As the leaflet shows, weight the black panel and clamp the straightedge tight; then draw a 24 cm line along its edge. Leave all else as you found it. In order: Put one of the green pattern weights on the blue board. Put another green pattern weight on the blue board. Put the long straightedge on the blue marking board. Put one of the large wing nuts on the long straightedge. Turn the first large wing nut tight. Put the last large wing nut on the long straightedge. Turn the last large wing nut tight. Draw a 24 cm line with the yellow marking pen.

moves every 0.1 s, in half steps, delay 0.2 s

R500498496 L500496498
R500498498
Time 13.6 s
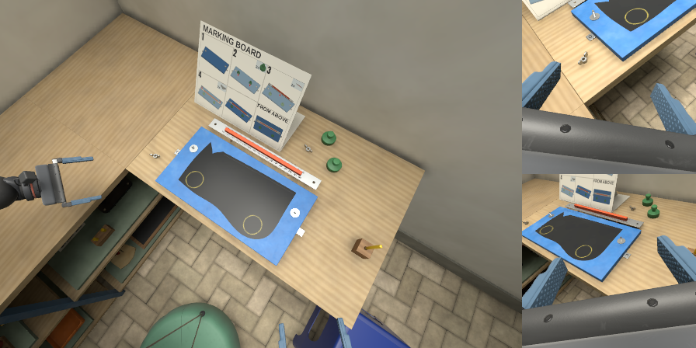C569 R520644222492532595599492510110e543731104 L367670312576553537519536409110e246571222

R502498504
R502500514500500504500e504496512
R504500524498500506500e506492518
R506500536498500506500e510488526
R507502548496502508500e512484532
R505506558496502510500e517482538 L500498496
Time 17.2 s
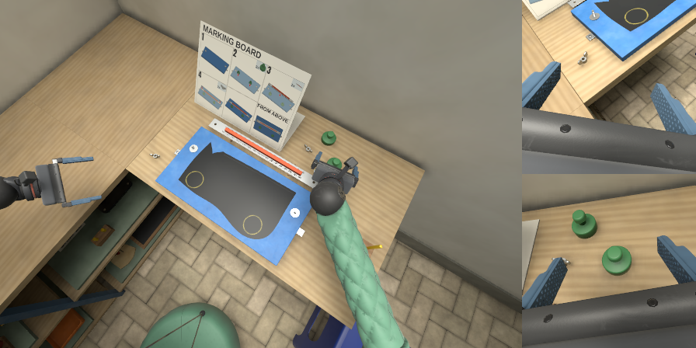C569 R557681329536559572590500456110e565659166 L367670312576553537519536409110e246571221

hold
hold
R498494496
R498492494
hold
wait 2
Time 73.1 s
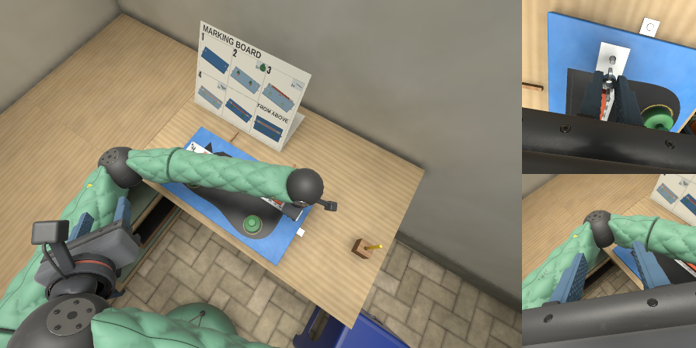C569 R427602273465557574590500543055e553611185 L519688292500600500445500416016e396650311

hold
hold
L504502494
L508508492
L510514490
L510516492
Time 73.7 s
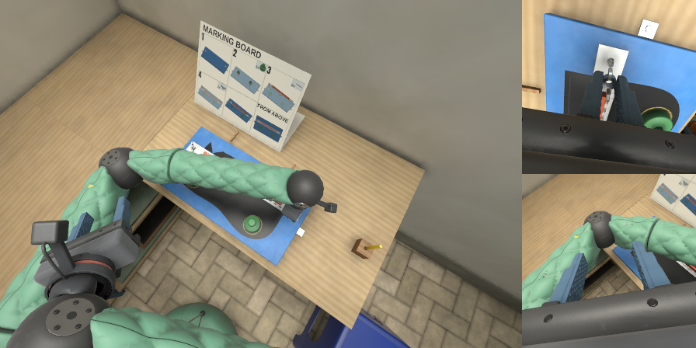C569 R427602273465557574590499543055e553611185 L520690291500600500445500417016e397650310

L506518492
L504518494
L502518496
L500516498
L500514498
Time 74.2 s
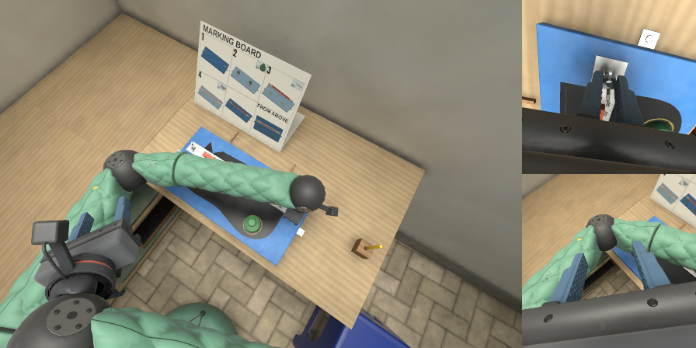C569 R427602273465557574590500543055e553611185 L522695290500600500445500416016e398653310

L500512496
L500506496
L500502496500504498500
L500500496500532500500
L500500496500564500500
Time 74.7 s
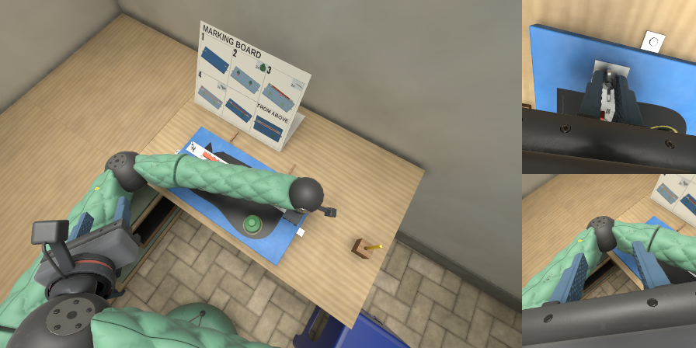C569 R427602273465557574590500543055e553611185 L522698290500600500444500417016e398654310

L502500496500580500500
L500500496500580500500
L500500496500584500500
L500500498500580500500
L502500498500568500500
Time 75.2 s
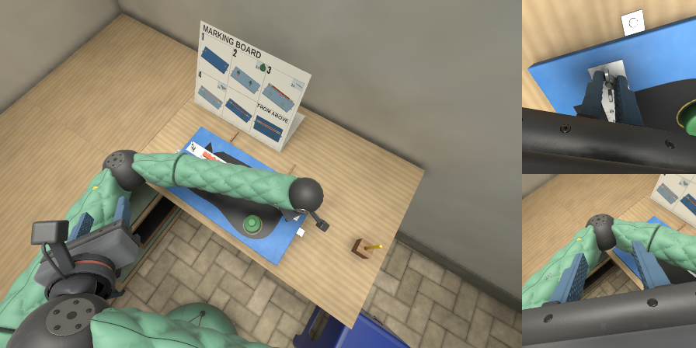C569 R427602273465557574590500543055e553611185 L522698290500600500405500468015e397652310

L502500498500550500500
L502498498500530500500
hold
hold
hold
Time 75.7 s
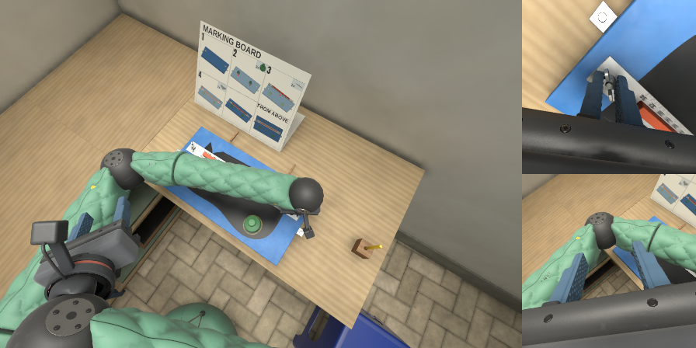C569 R427602273465557574590500543055e553611185 L522698290500600500400500506015e397650310

L502498498500500500526
hold
hold
hold
L504496506500498498500
L512496520500494500500
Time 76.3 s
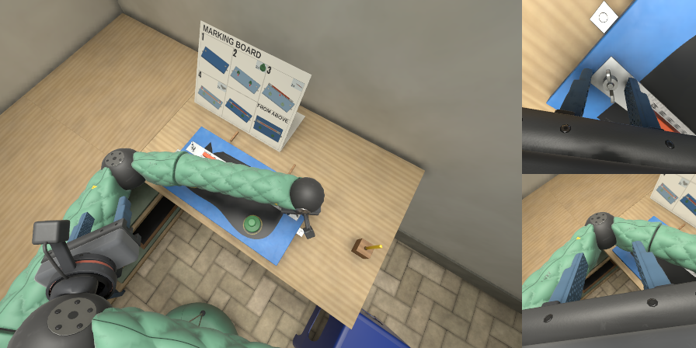C569 R427602274465557574590500543055e553611185 L522698290500600500400500506041e398651310

L524498528500492500500
L532496522500490500500
L536496510500490500500
L536496498502492500500
L530496484502492498500
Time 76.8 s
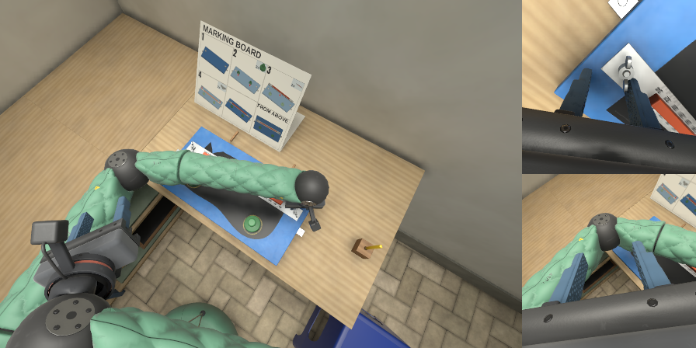C569 R427602274465557574590499543055e553611185 L526698295500600499400500501042e401650309

L520496470500490498500
L507498462500490500500
L503498458500492500500
L493496460500492500500
L480496470500490500500
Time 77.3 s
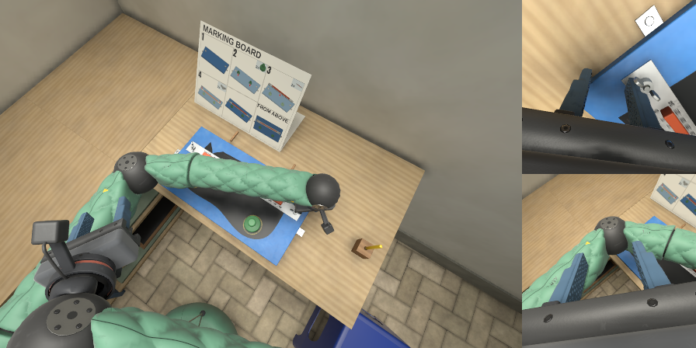C569 R427602274465557574590500543055e553611185 L532698291500600500400500492041e407650307

L468496484500490500500
L462498497500490500500
L466498510500490500500
L474498526500490500500
L484496534500492500500
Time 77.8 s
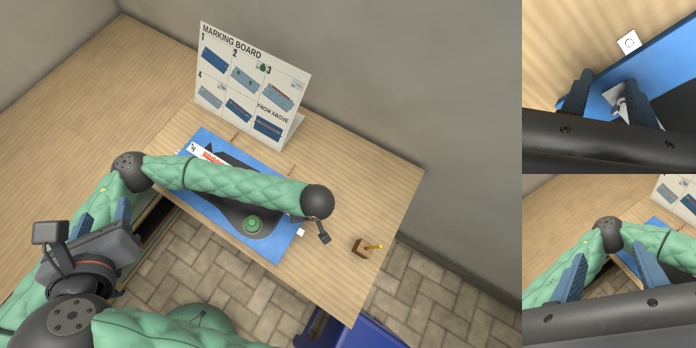C569 R427602273465557574590500543055e553611185 L527698286500600500401500485040e403651308

L491498540500492502500
L503498538500492502500
L516498532500490500500
L528496518500490500500
L536496508502492500500
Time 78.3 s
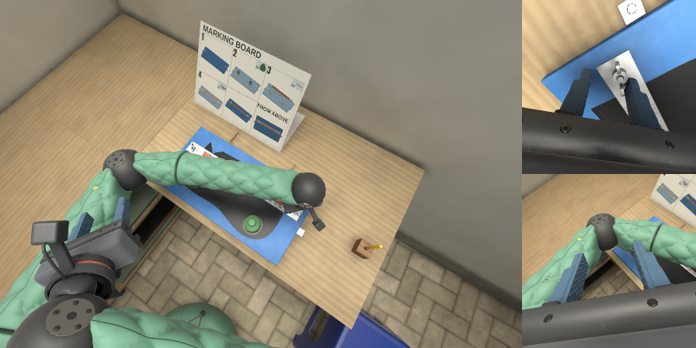C569 R427602273465557574590500543055e553611185 L524698294500600500403500477041e399651310

L536496494502492500500
L526496476500490500500
L518496464500490500500
L511496460500490498500
L501496460500492498500
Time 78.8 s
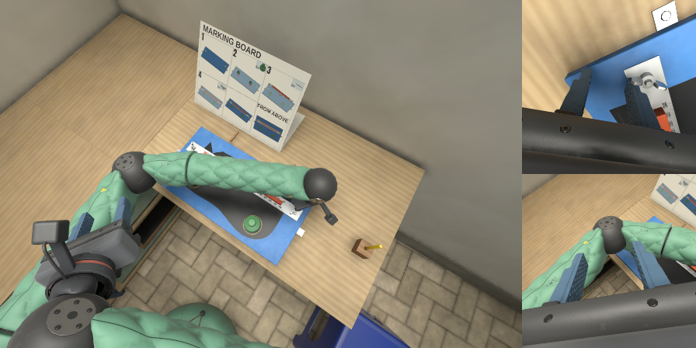C569 R427602274465557574590500543055e553611185 L531698296500600499405499469041e406651307

L486496468500492500500
L474496478500490500500
L464498486500490500500
L464498500500490500500
L468498518500490502500
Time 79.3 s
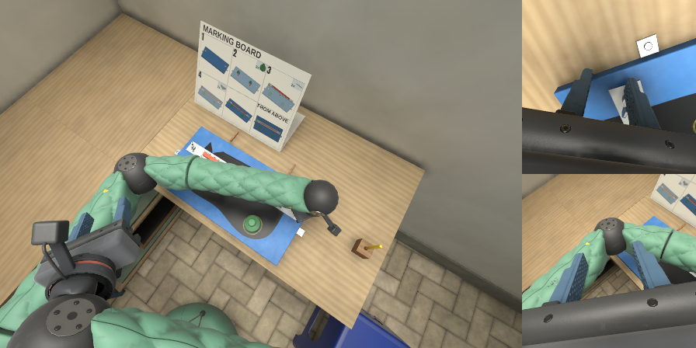C569 R427602273465557574590500543055e553611185 L530698288500600500408500461040e405652307

L476498530500490502500
L480498536500492502500
L491498538500492500500
L506498534500492500500
L522498526502490500500
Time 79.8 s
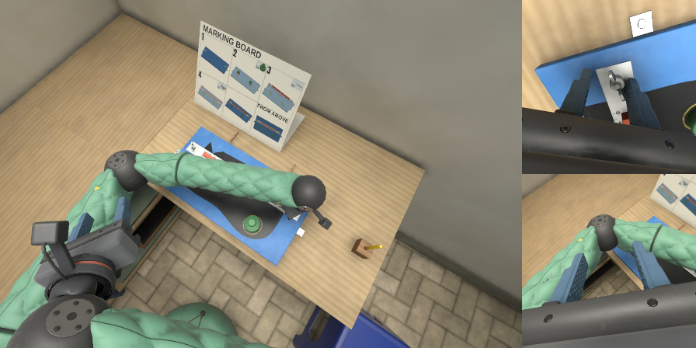C569 R427602273465557574590500543055e553611185 L523698293500600500411500453041e398652310

L532496516502490500500
L534496502502492500500
L530496484500492500500
L526496470500490500500
L522496466502490498500
